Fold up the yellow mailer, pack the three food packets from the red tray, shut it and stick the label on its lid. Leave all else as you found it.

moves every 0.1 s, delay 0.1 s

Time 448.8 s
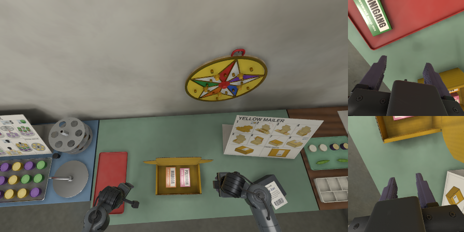C569 R553712248500600500498500600040e581637171 L434728234501600500544500590075e429629156 E500569

L448501482500474501500e536498493
L450504482500475500500e532503503
L461517485500480500500e516508510
L473529491500486501500
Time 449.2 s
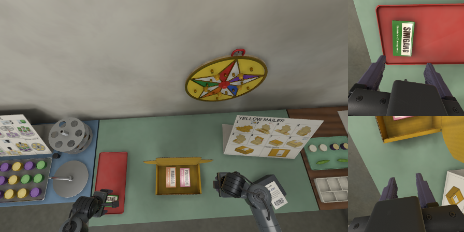C569 R553712248500600500498500600040e580637171 L414731227501600500509500600079e442630156 E500569

L485521496500493501500
hold
L499500500
hold
L500502500
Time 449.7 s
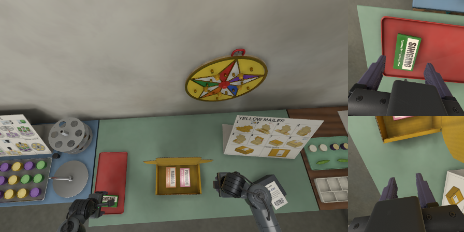C569 R553711248500600500498500600040e580637171 L410737225500600500503500600079e441632158 E500569

L502515501
L504528502
L503527502
L501520501
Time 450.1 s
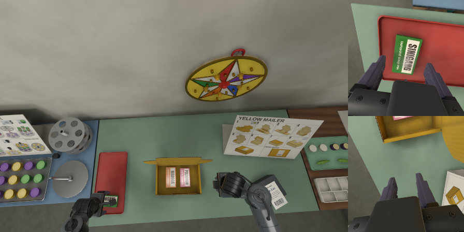C569 R553711248500600500498500600040e580637171 L411745226500600500503500600079e438634162 E500569

L500518500
L501516500500500500493
L501509500
L500503500
